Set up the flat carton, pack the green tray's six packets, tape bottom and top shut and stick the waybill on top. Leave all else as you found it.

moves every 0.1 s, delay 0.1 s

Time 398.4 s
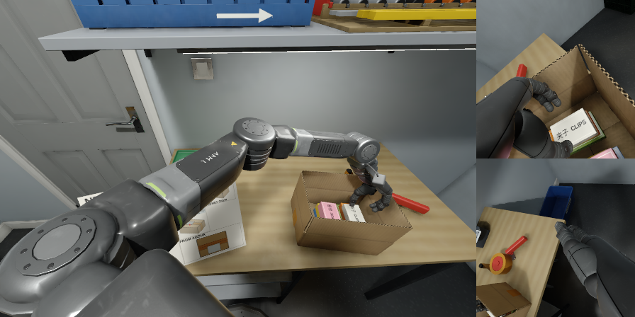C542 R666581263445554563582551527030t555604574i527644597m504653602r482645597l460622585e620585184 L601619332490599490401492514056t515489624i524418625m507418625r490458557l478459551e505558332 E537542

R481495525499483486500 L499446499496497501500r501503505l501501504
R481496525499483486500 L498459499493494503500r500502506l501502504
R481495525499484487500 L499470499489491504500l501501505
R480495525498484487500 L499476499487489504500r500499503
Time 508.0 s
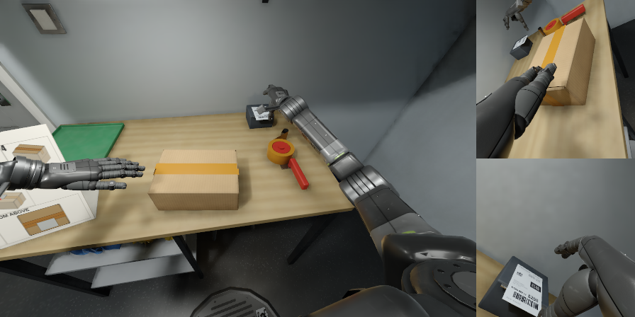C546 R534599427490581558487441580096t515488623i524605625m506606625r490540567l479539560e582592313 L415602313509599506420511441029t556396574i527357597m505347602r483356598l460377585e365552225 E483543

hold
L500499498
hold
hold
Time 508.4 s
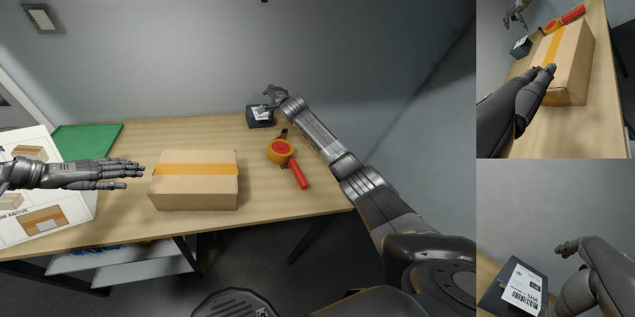C546 R534599427490580559487441579096t515488623i524605625m506606625r490540567l479539560e582592313 L415602313509599506420511441029t556396574i527357597m505347602r483356598l460377585e365552225 E483543

hold
R500512494504500501500t500505501i500494501m500495500
R499524489508501501500t500511501i500489501m500489500
R498533486511501501500t500512501i500489500m500487500
R498531488511502501500t500512500m500488500
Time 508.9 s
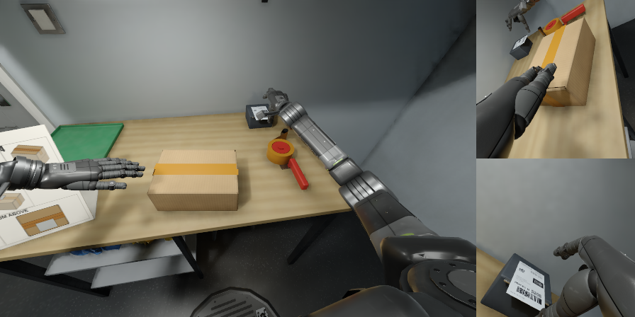C546 R533604425490578562488437577092t515493624i523598627m506601625r490540567l479539560e582597310 L415602313509599506420511441029t556396574i527357597m505347602r483356598l460377585e365552225 E483543

R497527493509501501500t500510500i500493499m500488500
R498520500507501501500t500511500i500489500m500488500
R498512507505500501500t500513500i500488500m500488500
R498507513504500501500t500512500i500488500m500488500
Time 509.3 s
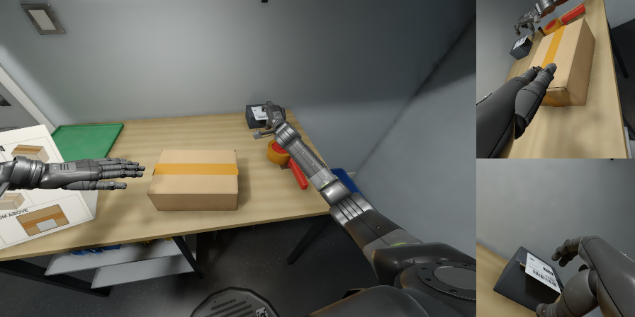C546 R532614423490568572490427568060t515509624i523584626m506584625r490540567l479539560e574609303 L415602313509599506420511441029t556396574i527357597m505347602r483356598l460377585e365552225 E483543

R498502516t500510500i500489500m500489500
R498502516502501500500t500508500i500495500m500495500
R499500510t500502500i500495500m500497500
R500500503501500500500t500499500i500499500m501500500
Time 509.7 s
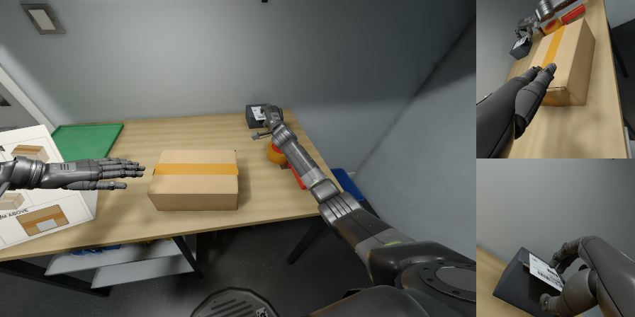C546 R531616429490566574491425565037t515521625i523573626m506572625r490540567l479539560e568608305 L415602313509599506420511441029t556396574i527357597m505347602r483356598l460377585e365552225 E483543

Rt500505499i500495499m500495499r500500499l500500499
Rt500502500i500498500m500498500l499500500
Rt500505500i500495500m500495500l500499500
Rt500503500m500496500l500500501
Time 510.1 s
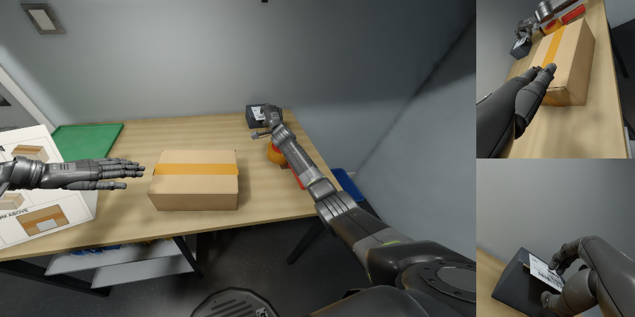C546 R531616430489566575491425565031t515523624i523569625m506569625r490540566l479539559e568608305 L415602313509599506420511441029t556396574i527357597m505347602r483356598l460377585e365552225 E483543

Rt500504500i500495500m500496500l501500500
Rt500504500i500495500m500496500
Rt500504500i500495500m500496500
Rt500504500i500495500m500496500
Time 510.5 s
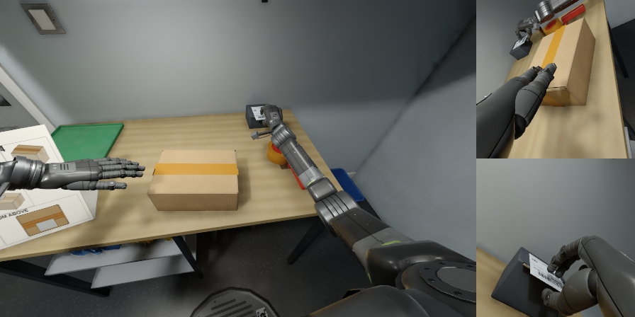C546 R531616430489566575491425565022t515527624i523564625m506565625r490540566l479539560e568608305 L415602313509599506420511441029t556396574i527357597m505347602r483356598l460377585e365552225 E483543

Rt499504500i500495500m500496500
Rt499504500i500495500m500496500
Rt500504500i500495500m500496500
Rt500504500i500495500m500496500
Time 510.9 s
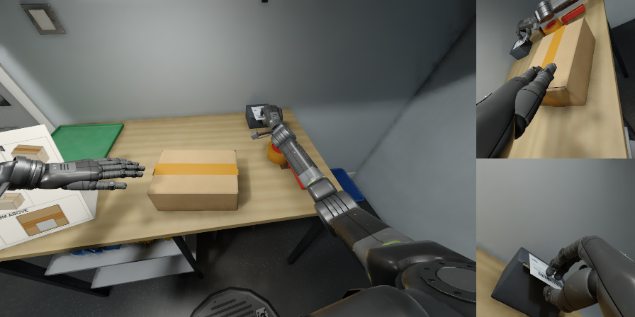C546 R531616430489566575491425565012t515532624i524558626m506560625r490540566l479539560e568608305 L415602313509599506420511441029t556396574i527357597m505347602r483356598l460377585e365552225 E483543

Rt500504500i500494500m500496500
Rt500505500i500497500m500495500
Ri500500499m500495500
Rt500502499i499498499m500497500
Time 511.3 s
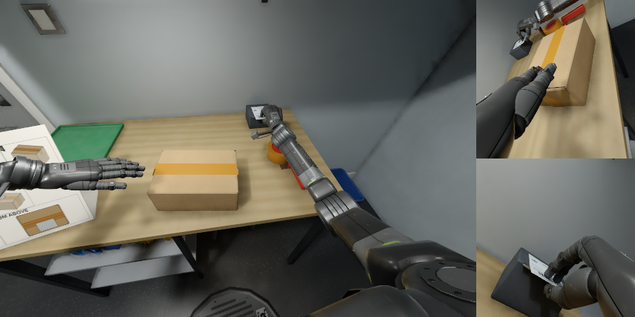C546 R531616430489566575491424565005t515535625i524554626m506555625r490540566l479539560e568608306 L415602313509599506420511441029t556396574i527357597m505347602r483356598l460377585e365552225 E483543

Rt501509497i499493498m499497498r500500499l500500499
Rl500500498
Rr500501498
hold
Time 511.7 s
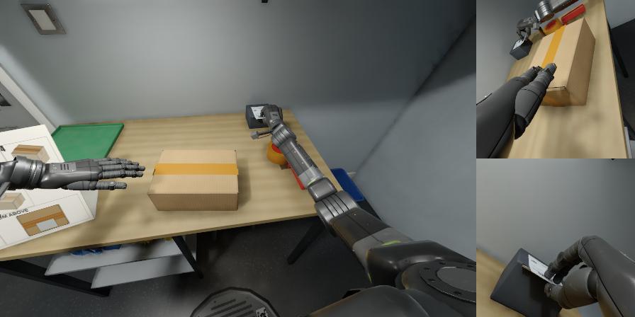C546 R531616430489565575491424565002t515537624i524553626m506554625r490540565l479539559e568608306 L415602313509599506420511441029t556396574i527357597m505347602r483356598l460377585e365552226 E483543

Rt501508498i498493498m500497499r500501498l500501499
Rt501509497i498493497m500496498l500501499
Ri498492497
R500500498501500500500t501510497m500495498r500500499l500500499
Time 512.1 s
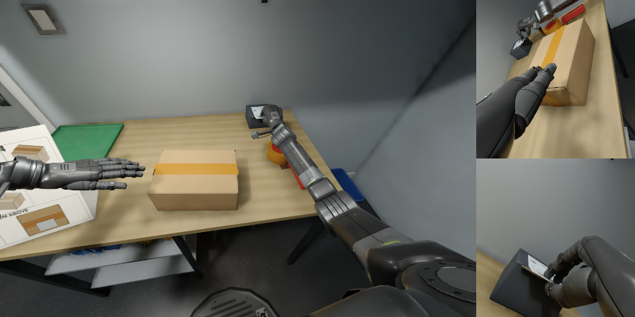C546 R531616430489565575491424564000t515538624i524553626m506554625r490541563l479540557e568608306 L415602313509599506420511441029t556396574i527357597m505347602r483356598l460377585e365552226 E483543

R501498494503500501500t501511496i497491496
R502495489505500501500
R502491486506500501500t500511496i496488495m500494496r500500499l501500499
R503484482505500500500t501512496m499493497
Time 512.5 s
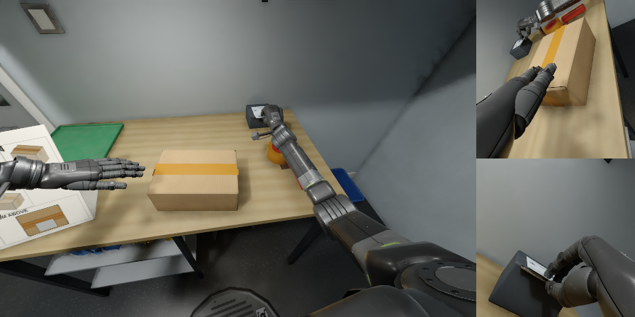C546 R531615428489562577492422562000t515540623i524552626m506553625r490541562l478540556e567611303 L415602313509599506420511441029t556396574i527357597m505347602r483356598l460377585e365552225 E483543

R503480482504500500500t501513495m499493497r500500499
R503477482t502515494r500500499l500500499
R503476482502500501500
R503473482t503517493i498490496m500493496r500501499e523495496
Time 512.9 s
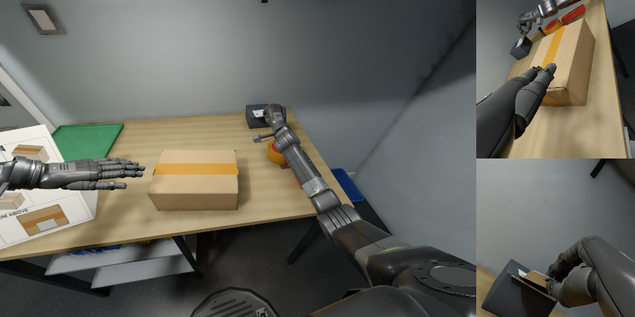C546 R532607421489558581492418557000t514540623i523550625m506552624r490541561l479540555e572614298 L415602313509599506420511441029t556396574i527357597m505347602r483356598l460377585e365552225 E483543

R503470482500500500500t503518493i498489496m500492496
R503464484498500499500t503519492i497488495m500492495r500501499l500501499
R502459485495500499500t502521491m499491495
R502465489495500500500t503523490i496488494r499500499
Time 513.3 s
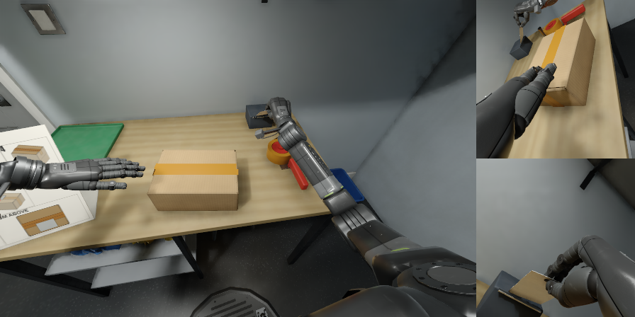C546 R533596415489558581492418557000t515540623i524549625m506552624r490542560l479540554e580611298 L415602313509599506420511441029t556396574i527357597m505347602r483356598l460377585e365552225 E483543

R501479493497499500500
Rt504524489i496487494m500490495r500500499
Rt504525488i495487494m500489494l500500499
Rt504526488i495486494
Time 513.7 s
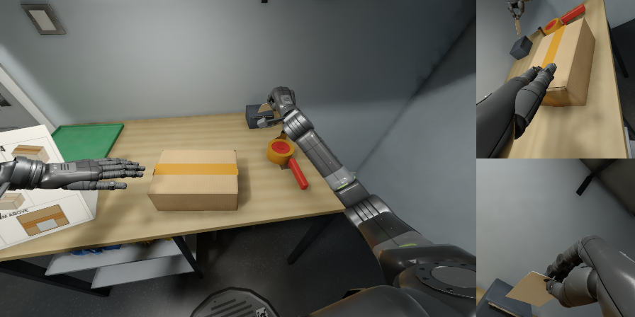C546 R534588413489561578491421561000t515540623i524548625m506552624r490542559l478541554e585605301 L415602313509599506420511441029t556396574i527357597m505347602r483356598l460377585e364552225 E483543

Rt504527487i496484492r500500499
hold
R494495493499496499500t505529486i496484492m496488493r500501499
R480488481497490499500t505530485m496487493l501500499
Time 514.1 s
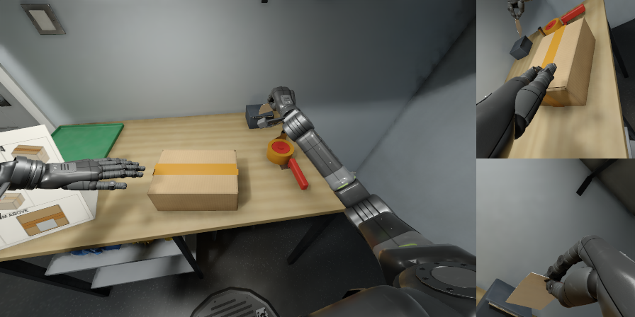C546 R534588413489561578491421561000t515540623i524548625m509552624r490542558l478541553e585605301 L415602313509599506420511441029t556396574i527357597m505347602r483356598l460377585e365552225 E483543

R469482471496484498500t505531484m496486492r500501499
R465480467495481498500t505532483i494484492m496485491l500501499
R465480466495480497500
R465480467495480498500t506533482i494483491m498484490r499500499
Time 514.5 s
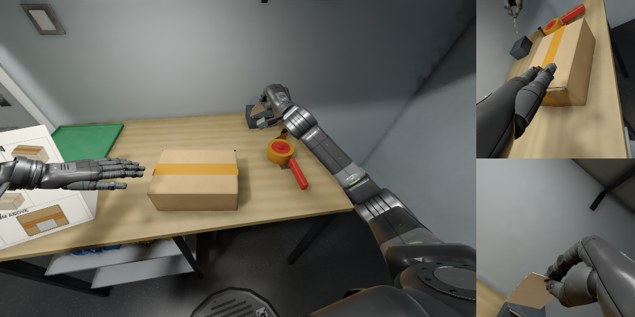C546 R521582402475566571476425562000t514541623i524548625m507552625r490543557l478541552e594596303 L415602313509599506420511441029t556396574i527357597m505347602r483356598l460377585e364552225 E483543

R464480467495480498500t507534481m498483490
R464480468495480498500
R464483467495480498500t508535480i494482490l500500499
R465487468496480499500e503477511
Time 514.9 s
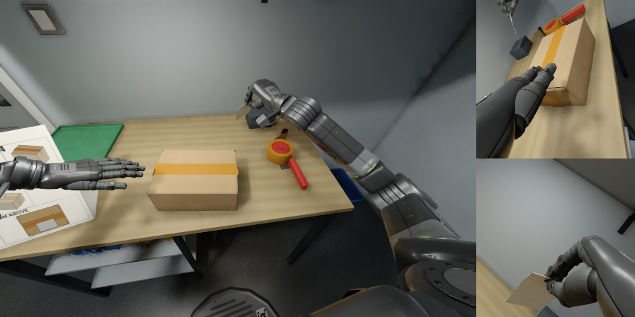C546 R506575389460571557458430558000t514541623i524548625m507552625r489543557l478542552e597587308 L415602313509599506420511441029t556396574i527357597m505347602r483356598l460377585e364552225 E483543

R466496468498480500500
R467506469500480501500
R469513468501480502500
R472513466501481503500
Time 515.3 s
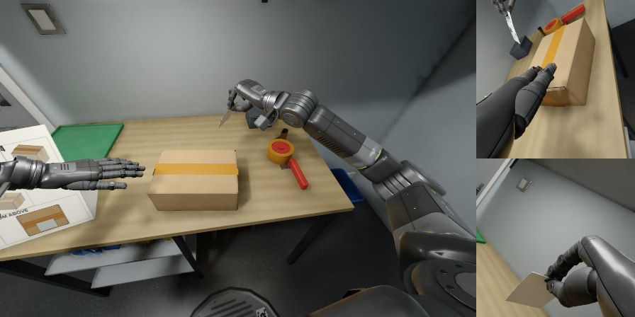C546 R492575376447573543443431546000t514541623i523548625m507552625r489543556l478542551e597583309 L415602313509599506420511441029t556396574i527357597m505347602r483356598l460377585e365552225 E483543

R475509464501481504500
R477505461501481504500
R480501461501481504500
R480500459501481503500
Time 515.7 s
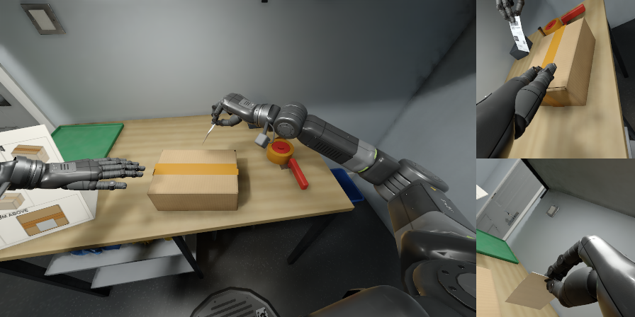C546 R483578363436570531437429531000t514541623i523548625m507552625r489543556l478542551e598581309 L415602313509599506420511441029t556396574i527357597m505347602r483356598l460377585e365552225 E483543

R480499460501481503500
R479499458501481503500
R479499458501481503500
R480499458501481503500
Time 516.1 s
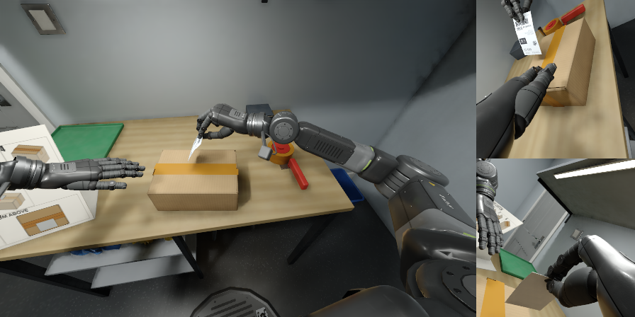C546 R474579345426567513435425512000t514541623i523548625m507552625r489543556l478542551e595583311 L415602313509599506420511441029t556396574i527357597m505347602r483356598l460377585e365552225 E483543

R484499467501485503500
R492499482500491502500
hold
hold
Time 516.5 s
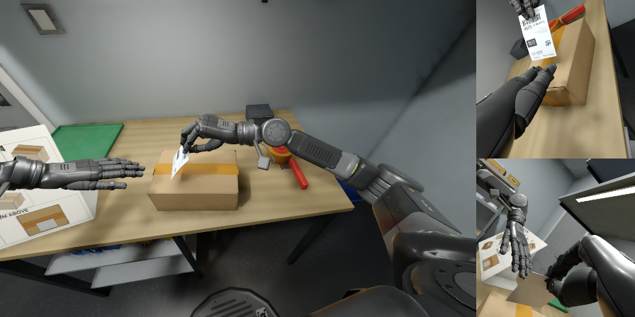C546 R468578334423564500436423500000t514541623i523548625m507552625r489543556l478542551e590588311 L415602313509599506420511441029t556396574i527357597m505347602r483356598l460377585e365552225 E483543

hold
Rt508534481m497483489r500501499
R501501499 L501500500
R504509499500500499500 L502504504500501500500
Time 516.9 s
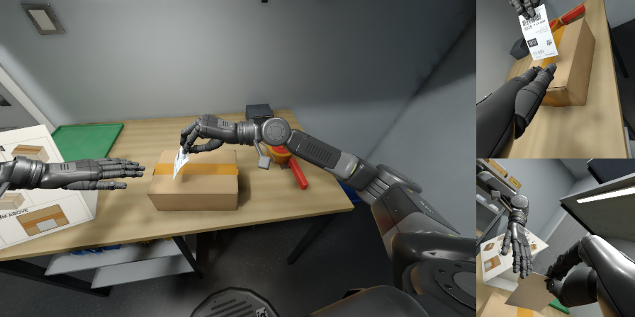C546 R468578334423564500436423500000t514541623i523548625m507552625r489543556l478542551e590588311 L415602313509599506420511441029t556396574i527357597m505347602r483356598l460377585e365552225 E483543

R508518500500500498500 L504508508
R511523500500499498500 L504507507500501500500
R511523500500499498500
R509522499500499497500e507505492
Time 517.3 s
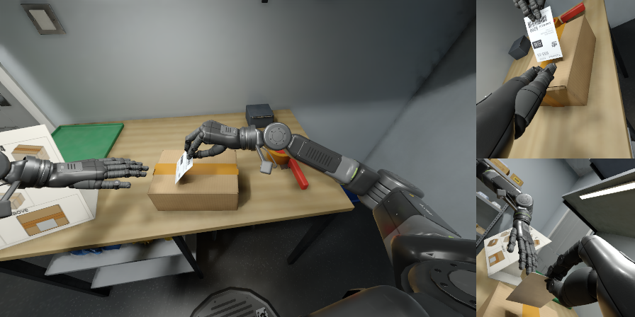C546 R471586334425566499434425500000t514541623i523548625m507552625r490543556l478542551e592592307 L416604315509599506419511442029t556396574i527357597m505347602r483356598l460377585e365553228 E483543

R508520499t509535480
R508519499500500498500m497483489
R508519500500500498500
R508517500500500497500
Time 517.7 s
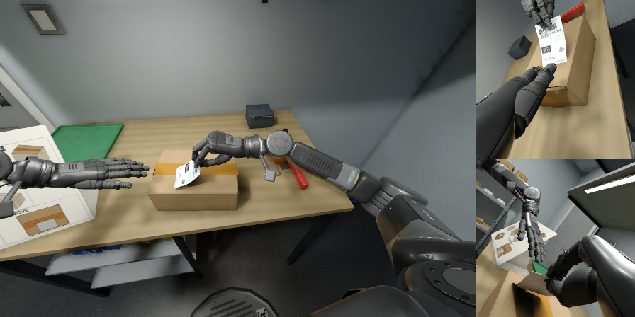C546 R474593334427568499432427499000t515541623i523548625m507551624r490543556l478542551e594594305 L416604316509599506419511442029t556396574i527357597m505347602r483356598l460377585e365553229 E483543

R507516500
R507515499500500497500
R506513499500500497500
R504508499
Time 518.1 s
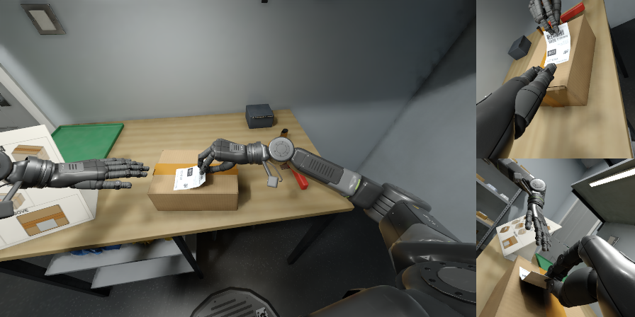C546 R477601334429571499429429499000t514541623i523548625m507551624r490543556l478542551e596596302 L416604315509599506419511442029t556396574i527357597m505347602r483356598l460377585e365553228 E483543

hold
hold
hold
L515502501
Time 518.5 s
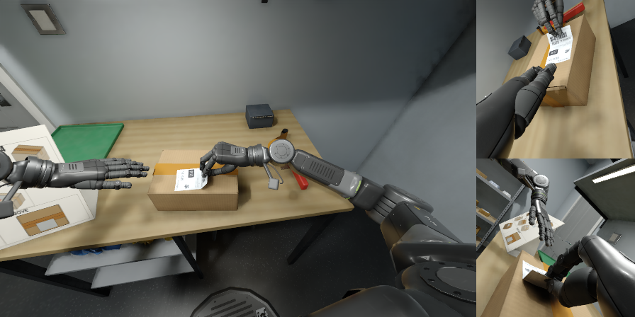C546 R477603334430572499428430499000t514541623i523548625m507551624r490543556l478542551e596596302 L416604316509599506419511442029t556396574i527357597m505347602r483356598l460377585e365553228 E483543

L529506503
L539508503
L539507504
L539507504e506498523
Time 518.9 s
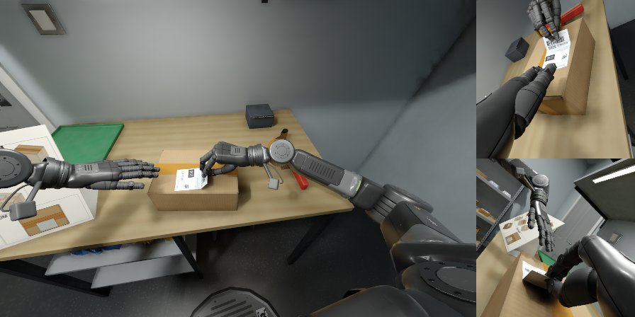C546 R477603334430572499428430499000t514541623i523548625m507551624r490543556l478542551e596596302 L427607317509599506419511442029t556396574i527357597m505347602r483356598l460377585e366554235 E483543

L536508503
L526510502
L515512500
L506514500
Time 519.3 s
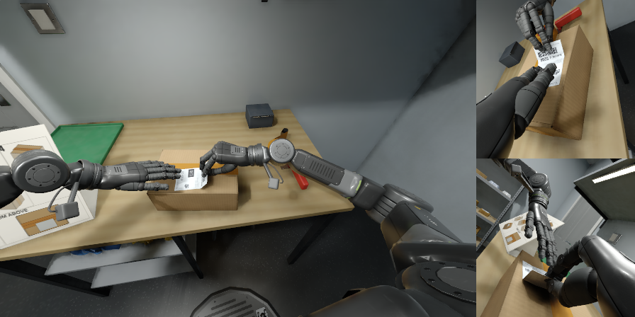C546 R477602334430572499428430499000t514541623i523548625m507551624r490543556l478542551e596596302 L439611318509599506419510442029t556396574i527357597m505347602r483356598l460377585e368554242 E483543

L502516499
L500516499
L500516499
L500511499
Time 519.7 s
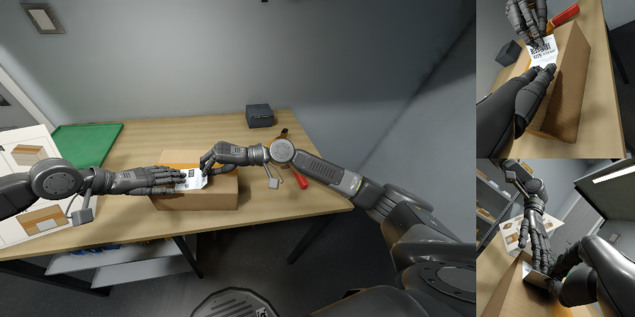C546 R477602334430572499428430499000t515541623i524549625m507551624r490543556l478542551e596596302 L440616318509599506419511442030t556396574i527357597m505345600r483356598l460377585e369556243 E483543

Ri494480489m498484490 Li500501501m499504504
Li500501502m499504505
Lm499505506
Lm499504505r500502503
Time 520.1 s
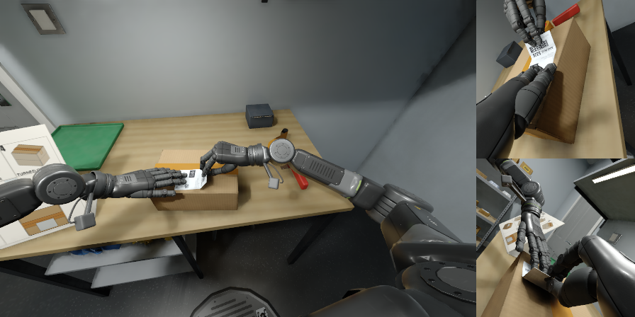C546 R477602334430572499428430500000t515541623i523549625m506551624r490543556l478542551e596596302 L440618319511599508420514442032t556396574i527356595m505343597r483354596l460377585e369557242 E483543

Rt504518492i497489495m499492495 Lm499505507
Rt501500500i501500500m501500500 Lm499506507r500503503
Rt500499500i500501500m500501500 Lm499507508
Rt500499500i500502500m500502500 Lm499506507r499501501
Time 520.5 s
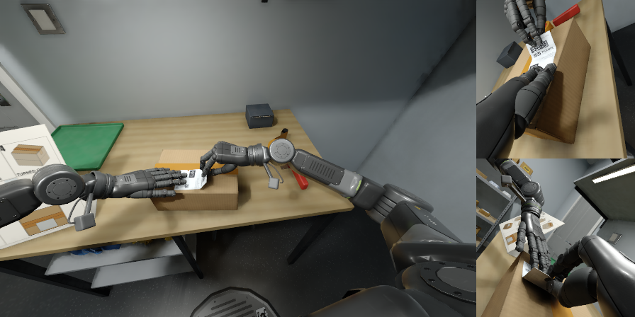C546 R477602334430572499428430500000t515540623i523550625m506551624r490543556l478542551e596596302 L440618319511599509420514442032t556396574i527355596m505343598r483354596l460377585e369558242 E483543

Rt500499500i500502500m500502500 Li500502502m499508509r500502503
Rt500498500i500503500m500503500 Lm499509510
R501499500t500491500i500512500m500509500r500498503l501499503 Li500502503r500503503
Rt501486500i500513500m500512500r500499503 Lm499510511r500501501
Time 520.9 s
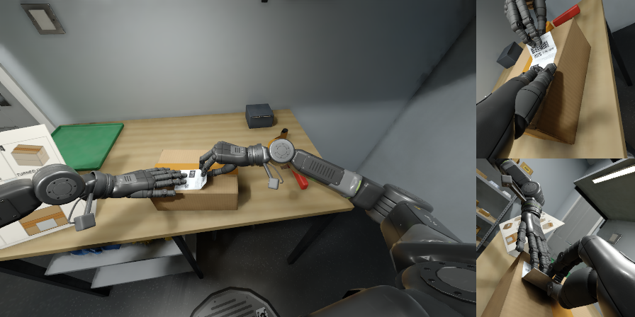C546 R477602334430572499428430499000t514538624i524552625m506553625r490543556l478542551e596596302 L440618319511599509420514442031t556396574i527356596m504344599r482354597l460377585e369558242 E483543

Rt501486500m500510501r500498506l501498506 Lr500501501
Rt501489500i500505500r500499504l500499504 Li500504504m499510511r500502502
Rt501494500 Li500505505m499511511
Rt501497500r500500502l500500502 Li500504504m499511511r500503502
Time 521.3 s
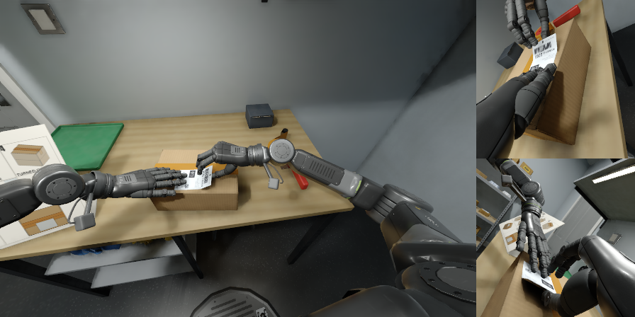C546 R477602334430572499428430499028t515522624i524565625m506565625r490541562l478540556e596596302 L440618319511599509420515442030t556396574i527357598m504345600r482355597l460377585e369557242 E483543

R507498500500500499500t501500500r500500502 Li500501500m499511511r500502502
R517497500500500498500t501501500r500500502l501500502 Lm499511511r500502502
R526495500t501502500r500500502 Lr500503503
R531494500501500497500e524484490 Li499502502m497512512r500502503
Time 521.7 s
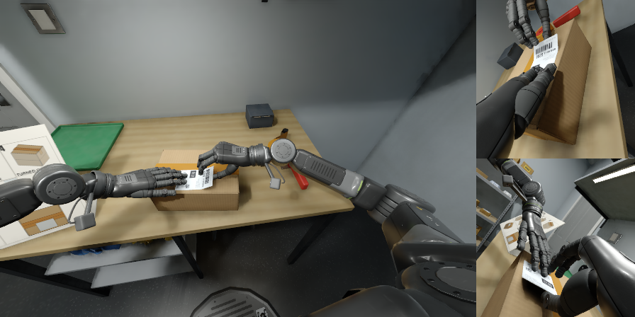C546 R481602334431572499428431499028t515523624i523565625m506565625r490541564l478540558e600594300 L441618319512599509419515443030t556396574i527357597m506345600r483356598l460377585e369557242 E483543

R533490500500500495500t500504500l500499501 Lr500502503
R535479501500500493500t499505500r500499501 Lm497512512
R539468501500500491500 Li500502502m497512512r500500501
R541463500500500490500 Lm497512513
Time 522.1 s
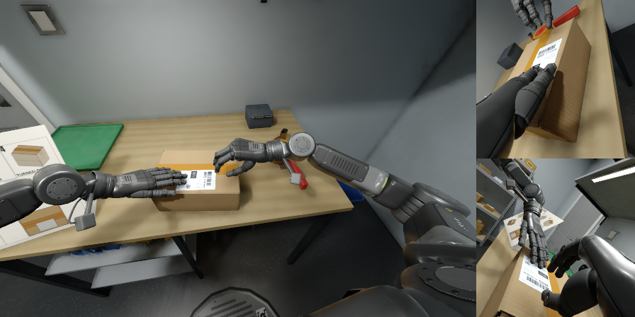C546 R494597335436577500423436499024t515527624i523565625m506565625r490540566l478539560e609584297 L440618319511599509419514443029t556396574i526358597m505346601r482356599l460377585e368558242 E483543

R542460500500500489500 Li500502503r501500500
R542460500500500489500 Lm497513513r501499499
R534468500500500491500 Li500502502
R518482500 Li501500500r501500499
